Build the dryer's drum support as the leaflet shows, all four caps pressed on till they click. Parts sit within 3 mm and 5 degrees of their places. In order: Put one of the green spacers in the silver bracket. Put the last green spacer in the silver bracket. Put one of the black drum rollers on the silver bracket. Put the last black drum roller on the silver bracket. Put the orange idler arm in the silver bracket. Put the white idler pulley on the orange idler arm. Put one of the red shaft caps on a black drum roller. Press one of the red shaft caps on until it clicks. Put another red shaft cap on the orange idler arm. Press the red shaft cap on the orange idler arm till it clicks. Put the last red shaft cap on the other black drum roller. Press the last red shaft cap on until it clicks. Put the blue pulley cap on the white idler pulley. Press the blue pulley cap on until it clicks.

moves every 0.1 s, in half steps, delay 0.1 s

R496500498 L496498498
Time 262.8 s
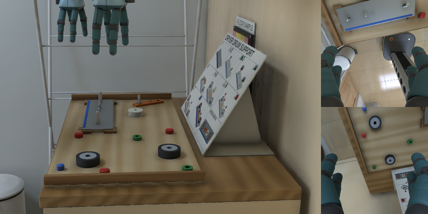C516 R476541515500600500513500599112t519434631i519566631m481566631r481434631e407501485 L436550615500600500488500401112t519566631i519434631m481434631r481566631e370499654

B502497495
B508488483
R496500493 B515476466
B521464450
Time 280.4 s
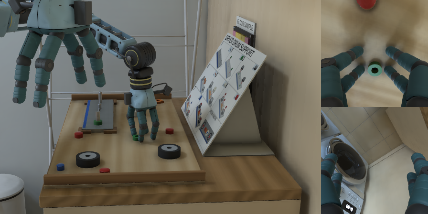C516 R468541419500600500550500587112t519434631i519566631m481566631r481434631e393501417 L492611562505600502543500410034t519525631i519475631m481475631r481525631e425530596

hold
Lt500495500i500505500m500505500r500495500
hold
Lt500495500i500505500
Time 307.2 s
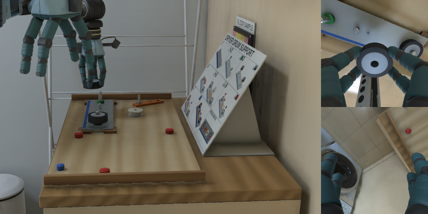C516 R458541463500600500550500587112t519434631i519566631m481566631r481434631e382501461 L451585611500600499543499410037t519527630i519473630m481472631r481528630e384527649

L483498626i501533486m501534486r501466486
L485498604i501533486m501534486r501466486
L490498573i502533486m502534486r502466486
L493498541i502533486m502534486r502466486
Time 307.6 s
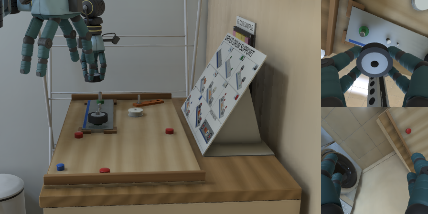C516 R458541463500600500550500587112t519434631i519566631m481566631r481434631e383501461 L448585632500600499543499410037t519527630i519473630m481472631r481528630e373526649

Li502533486m502534486r502466486
Li502533486m502534486r502466486
Li502533486m502534486r502466486
Li502533486m502534486r502466486
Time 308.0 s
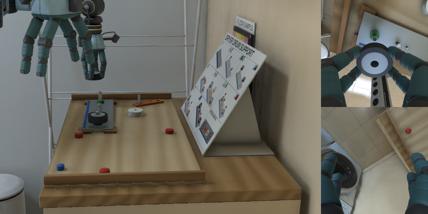C516 R458541463500600500550500587112t519434631i519566631m481566631r481434631e383501461 L448585637500600500543500410037t519527630i519473630m481472631r481528630e372526648

L497500500i502533486m502534486r502466486
L505504503i502533486m502534486r502466486
L514512507i502533486m502534486r502466486
L519524510i502533486m502534486r502466486
L519534510i502533486m502534486r502466486
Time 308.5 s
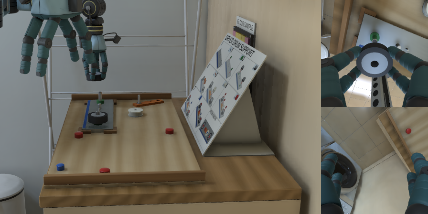C516 R458541463500600500550500587112t519434631i519566631m481566631r481434631e383501461 L449586638500600500543500410037t519527630i519473630m481472631r481528630e373526649

L515540508i502533486m502534486r502466486
L510538505i502533486m502534486r502466486
L504534502i502533486m502534486r502466486e514510501
L500530500i502533486m502534486r502466486
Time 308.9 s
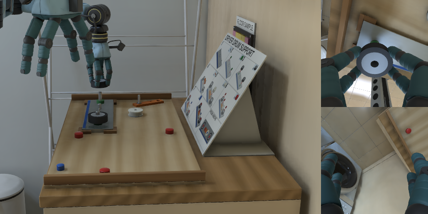C516 R458541463500600500550500587112t519434631i519566631m481566631r481434631e383501461 L452593639500600500543500410037t519527630i519473630m481472631r481528630e376526649

L497526500i502533485m502534486r502466486
L496524498i502533485m502534486r502466486
L496528498i502533486m502534486r502466486
L496534498i502533486m502534486r502466486
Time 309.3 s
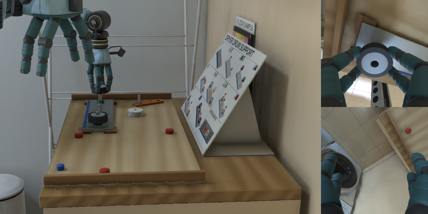C516 R458541463500600500550500587112t519434631i519566631m481566631r481434631e383502462 L452598639500600500543500410037t519527630i519473630m481472631r481528630e377527649

L497536500i503533486m503534486r503466486
L497532500i503534486m503534486r503466486
L497520500i503533486m503534486r503466486
Li503533486m503534486r503466486
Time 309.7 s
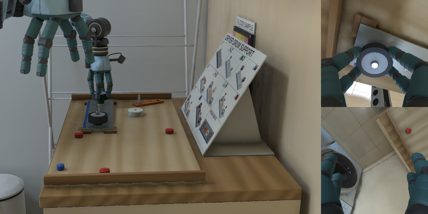C516 R458541463500600500550500587112t519434631i519566631m481566631r481434631e383502462 L452604639500600500543500410037t519527630i519473630m481472631r481528630e379528649

Li503533486m503534486r503466486
Li503533486m503534486r503466486
Li503533486m503534486r503466486
Li503533486m503534486r503466486
Lt499490498i502518495m502518495r502482495
Lt500501500i500500501m500501500r500501500
Lt500502500i500498500m500498500r500502500
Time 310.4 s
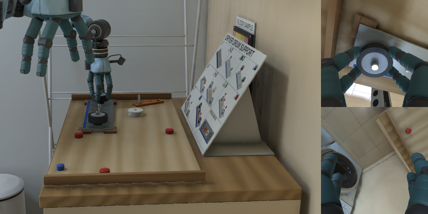C516 R458541463500600500550500587112t519434631i519566631m481566631r481434631e383502462 L452605639500600500543500410037t519527630i519473630m481472631r481528631e379528649

Lt500504500i500496500m500496500r500504500
Lt500503500i500496500m500496500r500504500
Lt500503500i500497500r500503500
Li500497500m500498500r500501500
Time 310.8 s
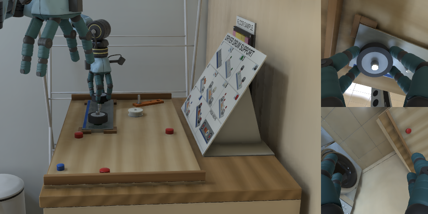C516 R458541463500600500550500587112t519434631i519566631m481566631r481434631e383502462 L452605639500600500543500410045t520531630i519469631m481468631r481532631e379528649

L497500500t499502501m500498500r500501500
Lt499502501i500498500
hold
L499486498
L499466498i500499500e497502500
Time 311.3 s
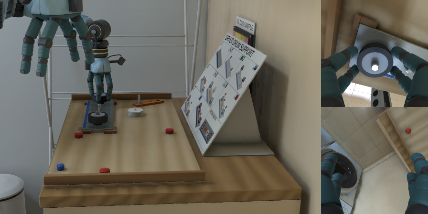C516 R458541463500600500550500587112t519434631i519566631m481566631r481434631e383502462 L452605639500600500543500410051t519534631i519467631m481466631r481534631e379528649

L511446501e503502500
L535434506500498500500e527504500
L567440513500494500500e558506499
L595458517500492500500
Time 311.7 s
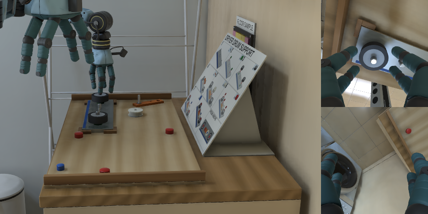C516 R458541463500600500550500587112t519434631i519566631m481566631r481434631e383502462 L455596640500600500544500410052t519534631i519466631m481466631r481534631e379528649

L614478520500492500500
L623490522502492499500
L623500522502490499500
L620508522502490499500
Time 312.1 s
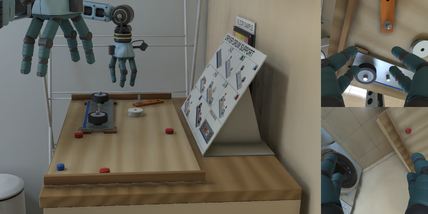C516 R458541463500600500550500587112t519434631i519566631m481566631r481434631e383501461 L474593644499600499548500412052t519534631i519466631m481466631r481534631e395529648

L605520519503492497500
L580530515503494497500
L550532509
L524522506503496497500
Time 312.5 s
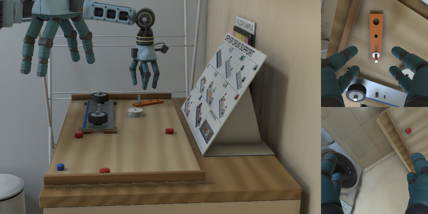C516 R458541463500600500550500587112t519434631i519566631m481566631r481434631e382501461 L491596647499600499552500415052t519534631i519466631m481466631r481534631e414531641

hold
hold
L497498500
hold
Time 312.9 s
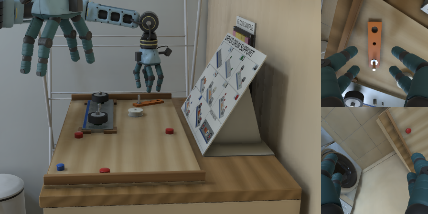C516 R458541463500600500550500587112t519434631i519566631m481566631r481434631e382501461 L493598647500600500553500415052t519534631i519466631m481466631r481534631e417531639

L499500498t500495500i500505500m500505500r500495500
L497514497
L496530498t500495500
L494546500499502498500t500496500i500505500m500505500r500496500
L494556500t500493499i500510498m500510498r500490498
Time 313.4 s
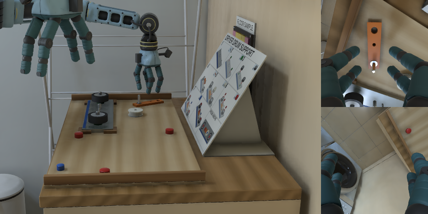C516 R458541463500600500550500587112t519434631i519566631m481566631r481434631e382501461 L493600647500600501553501415043t519530631i519470631m481470631r481530631e418532639

L494552500t500498500i500503500m500502500r500497500
L494542500t500492499i500512498m500511498r500489498
L496526498t500502501i500497501m500498501r500502501
Li500497501m500497501r500503501
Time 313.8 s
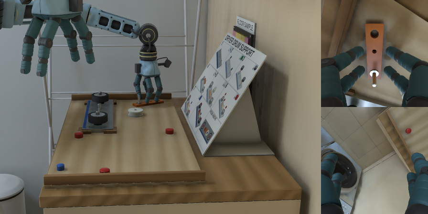C516 R458541463500600500550500587112t519434631i519566631m481566631r481434631e382501461 L493609647500600500552500415032t519525631i519476630m481476630r481524630e419533638

hold
Lt500502500
hold
hold
Lt500488500i500512500m500512500r500488500
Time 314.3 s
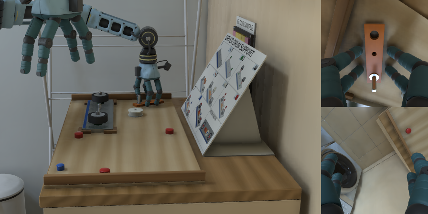C516 R458541463500600500550500587112t519434631i519566631m481566631r481434631e382501461 L493611647500600500552500415037t519527631i519474631m481473631r481526631e419533637

hold
Lt500494500i500506500m500506500r500494500
Lt500492496i500515494m500514495r500487495
Lt500481490i500532483m500531484r500470484
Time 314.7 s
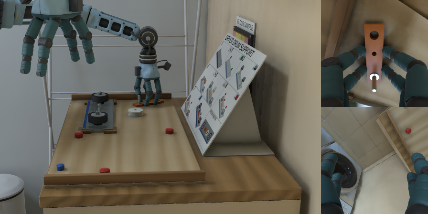C516 R458541463500600500550500587112t519434631i519566631m481566631r481434631e382501461 L493611647500600500552500415024t519520632i519479632m481479632r481520632e419533637

Lt500473484i500542472m500541473r500460474
Lt500473485i500541472m500541472r500460473
Lt500479489i500534477m500533477r500467478
Lt500479488i500535476m500534476r500466477
Lt500478488i500536475m500535475r500465476
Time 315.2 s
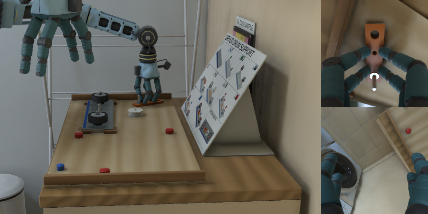C516 R458541463500600500550500587112t519434631i519566631m481566631r481434631e383501461 L493610647500600500552500415011t519514628i519487629m481487629r481513629e420533637

L497502500t500477487i500536474m500536474r500464475
L497498500i500537473m500537473r500464474
L497488500
L497472500
L496444498500496500500
L495414494500492500500
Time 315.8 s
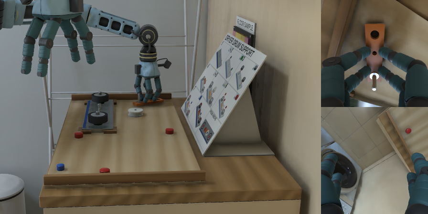C516 R458541463500600500550500587112t519434631i519566631m481566631r481434631e383501461 L493608647500600500552500415011t519514628i519487629m481487629r481513629e419533638

L480404477500474500500
L458418452500452500500
L437444428500432500500e441492533
L424468410500422500500e437498531
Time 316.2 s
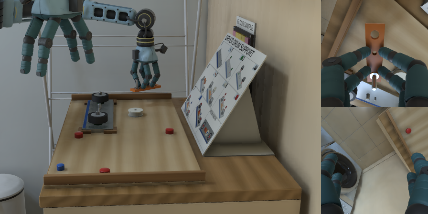C516 R458541463500600500550500587112t519434631i519566631m481566631r481434631e382501461 L489595643501600500566500425011t519514628i519487629m481487629r481513629e414530641

L417484403498418501500e440502526
L414494400498416501500
L414498400498416501500
L414500400498416501500
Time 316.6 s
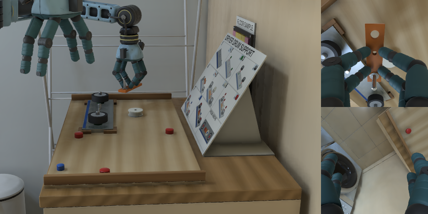C516 R458541463500600500550500587112t519434631i519566631m481566631r481434631e383501461 L477592628501600501592499462011t519514628i519487629m481487629r481513629e403530646

L422504409497424503500
L435510426497438503500
L455512449497456503500
L472508471
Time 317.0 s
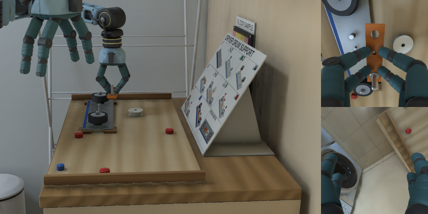C516 R458541463500600500550500587112t519434631i519566631m481566631r481434631e383501461 L465593614501600501600499502011t519514628i519487629m481487629r481513629e397529647

L487504488498488501500
L493500495
hold
hold
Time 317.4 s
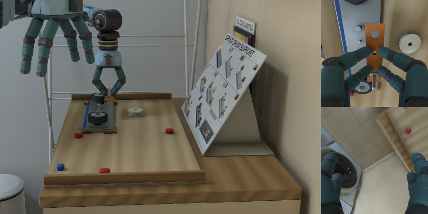C516 R458541463500600500550500587112t519434631i519566631m481566631r481434631e383501462 L463594612500600500600500510011t519514628i519487629m481487629r481513629e396528648

L483502499e491506502
L469506498
L458514497
L455520497
L463524498
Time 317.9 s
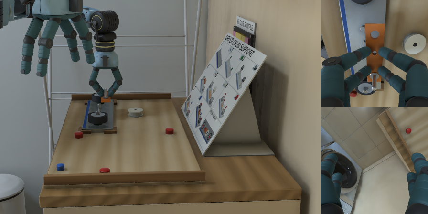C516 R458541463500600500550500587112t519434631i519566631m481566631r481434631e383501462 L460595611500600500600500510011t519514628i519487629m481487629r481513629e393529648

L475526498
L485528498
L492528499
L496524498
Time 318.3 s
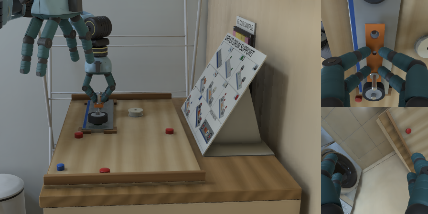C516 R458541463500600500550500587112t519434631i519566631m481566631r481434631e383502462 L455599611500600500600500510011t519514628i519487629m481487629r481513629e390528649

L497522500
L497520500
L497522500
L497520500
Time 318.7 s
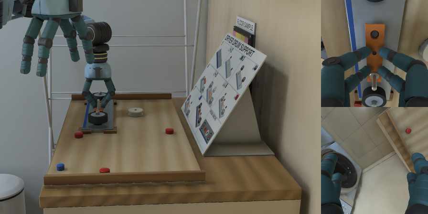C516 R458541463500600500550500587112t519434631i519566631m481566631r481434631e383502462 L455604611500600500600500510011t519514628i519487629m481487629r481513629e391528648

L497516500
L497510500
hold
hold
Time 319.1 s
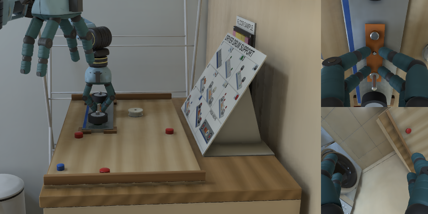C516 R458541463500600500550500587112t519434631i519566631m481566631r481434631e383502462 L455607611500600500600500510011t519514628i519487629m481487629r481513629e392528648

hold
Lt500480489i500533477m500533477r500467478
L497496500t500493497i500516492m500516492r500484492
Lt500510502i500492501m500492501r500508501
Lt500517503i500483502m500483502r500517502
L497496497t500519503i500479502m500480502r500520502
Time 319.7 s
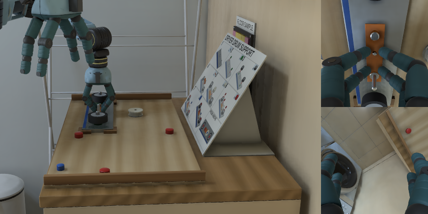C516 R458541463500600500550500587112t519434631i519566631m481566631r481434631e383502462 L455607611500600500600500510011t519514628i519487629m481487629r481514629e392528648

L497494497t500511502i500485502r500514502
L499476498t500503500i500494500m500494500e496506501
L501454502500506500500i500499500m500499500r500501500e489506502
L520432504500524500500e498506501
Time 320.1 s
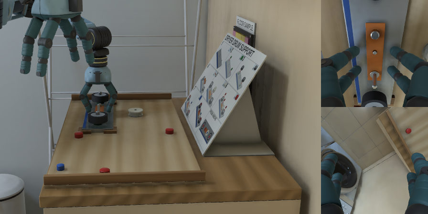C516 R458541463500600500550500587112t519434631i519566631m481566631r481434631e383502462 L455606611500600500600500510046t519531631i519469631m481469631r481531631e392528648

L542422506500546500500e521508497
L576434510500560500500
L600458513500568500500
L615486516500568500500
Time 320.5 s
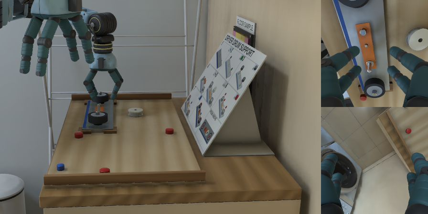C516 R458541463500600500550500587112t519434631i519566631m481566631r481434631e383502462 L461595612500600500599500490045t519531631i519469631m481469631r481531631e394529648

L615506516500568500500
L594524513500558497500
L566532511500546497500
L535526506502528496500
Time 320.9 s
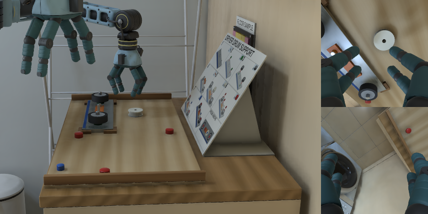C516 R458541463500600500550500587112t519434631i519566631m481566631r481434631e383501461 L479594615499600499589501454045t519531631i519469631m481469631r481531631e409530643

L514514504
hold
hold
L497500500500500500500
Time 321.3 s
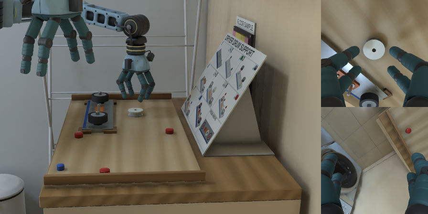C516 R458541463500600500550500587112t519434631i519566631m481566631r481434631e382501461 L484598616500600500582500443045t519531631i519469631m481469631r481531631e413531642

hold
hold
hold
L496512498
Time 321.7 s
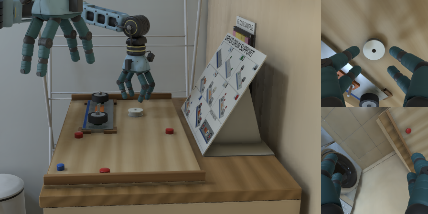C516 R458541463500600500550500587112t519434631i519566631m481566631r481434631e382501461 L484598616500600500582500443045t519531631i519469631m481469631r481531631e413531641

L496528498
L496548498
L497556500
L496552501
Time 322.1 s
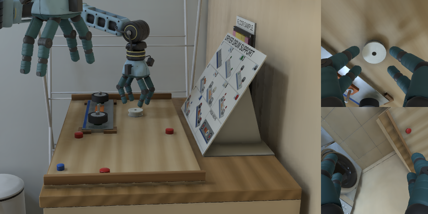C516 R458541463500600500550500587112t519434631i519566631m481566631r481434631e382501461 L484603616500600500582500443045t519531631i519469631m481469631r481531631e413531641

L496542501
L496526501
hold
hold
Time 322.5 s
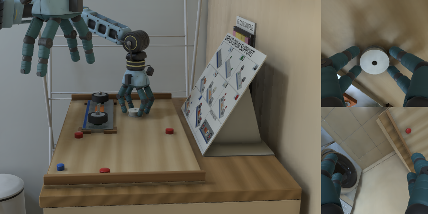C516 R458541463500600500550500587112t519434631i519566631m481566631r481434631e382501461 L484610616500600500582500443045t519531631i519469631m481469631r481531631e415531640

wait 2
Lt500488500i500512500m500511500r500488500
Lm500512500
Lt500489500i500511500m500511500r500489500
Lt500494498i500511497m500512497r500489497
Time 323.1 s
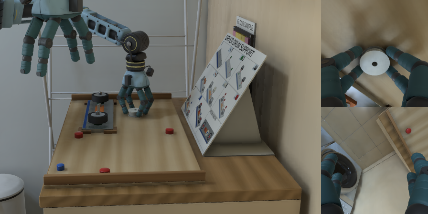C516 R458541463500600500550500587112t519434631i519566631m481566631r481434631e382501461 L484611616500600500582500443030t519523631i519476631m481476631r481524631e415531640

Lt500484493i500527488m500528488r500472488
Lt500476487i500538477m500539477r500461477
Lt500479490i500532482m500534481r500465480
Lt499482492i500530484m500531483r500468482
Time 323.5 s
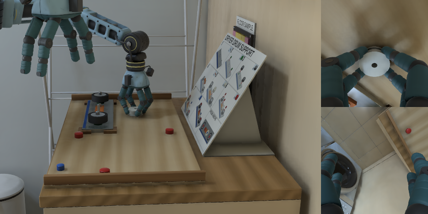C516 R458541463500600500550500587112t519434631i519566631m481566631r481434631e382501461 L484611616500600500582500443018t519517629i519482630m481482630r481519630e415531640

L497496497r500469483
L497492497
L497484497i500530483
L497470500
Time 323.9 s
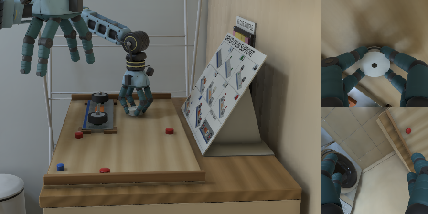C516 R458541463500600500550500587112t519434631i519566631m481566631r481434631e382501461 L484610616500600500582500443018t519516629i519482629m481482630r481518629e415531640

L497448500500508500500
L496420498500524500500
L482404492500542500500
L457398482500560500500
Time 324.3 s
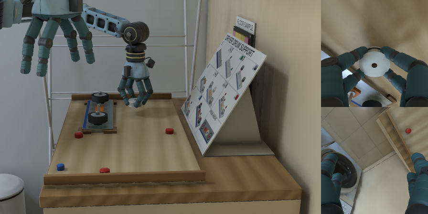C516 R458541463500600500550500587112t519434631i519566631m481566631r481434631e382501461 L484601616500600500578500438018t519516629i519482629m481482630r481518629e413531641

L427416468500570500500e449498527
L401440457500576500500
L387468450498576501500
L381486447500574503500
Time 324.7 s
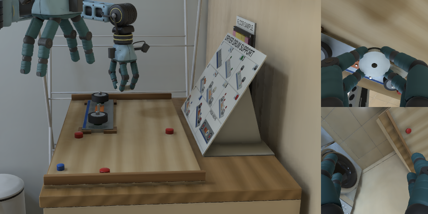C516 R458541463500600500550500587112t519434631i519566631m481566631r481434631e383501461 L473588611501600500549500413018t519516629i519482629m481482630r481518629e405530645

L394496452500566503500
L412498460500554503500
L438500472498536501500
L464500484498520501500
